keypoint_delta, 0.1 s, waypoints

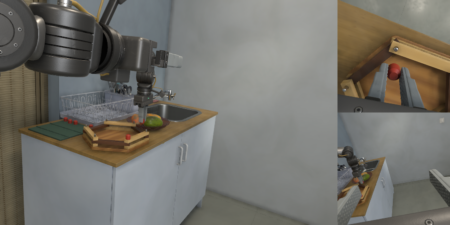R -37 24 511, 42 9 90, 90 0 -43, 110. L -94 345 1236, 0 100 -1, -36 -1 -93, 20. Base. Camera 1311, 2 24 97, 100 -9 0

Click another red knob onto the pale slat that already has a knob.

R500500500501500500501500500 L522517491509500520494499483 B500500500
